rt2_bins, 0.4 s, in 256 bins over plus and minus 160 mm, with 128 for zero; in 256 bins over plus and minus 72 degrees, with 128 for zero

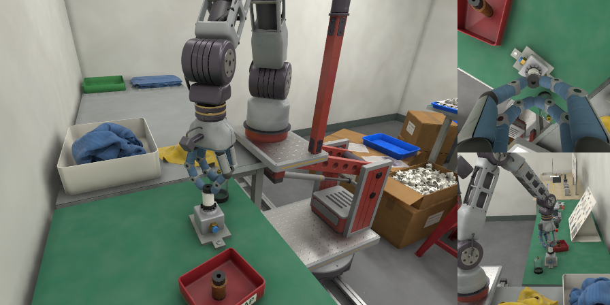R 632 322 116, 0 0 -100, 62 -78 0, 16, tips 18 -16 146, 18 16 146, -18 6 142, -18 -5 142. Camera 798 779 433, -36 -81 -45, -92 40 1

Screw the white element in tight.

0 127 140 129 128 127 36 252 128 119 133 128 140 134 128 134 132 128 122 132
